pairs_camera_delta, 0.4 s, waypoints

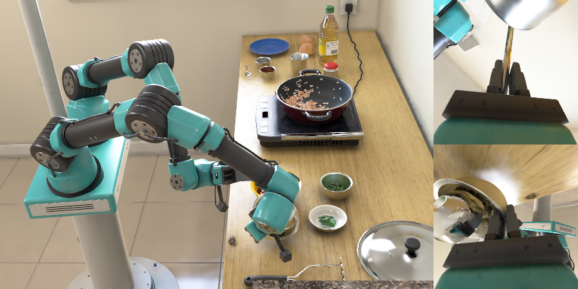R 122 234 1470, -8 34 94, -77 58 -28, 8. L 99 85 1535, 84 -3 -55, 54 -8 84, 16. Camera 1098, -8 -83 -55

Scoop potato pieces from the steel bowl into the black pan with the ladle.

R: position x=+0 y=-6 z=-4 rotation rx=+0.5 ry=-0.3 rz=+0.3 grip=-8 | L: position x=-16 y=+15 z=+12 rotation rx=+4.8 ry=+7.0 rz=-6.7 grip=-16
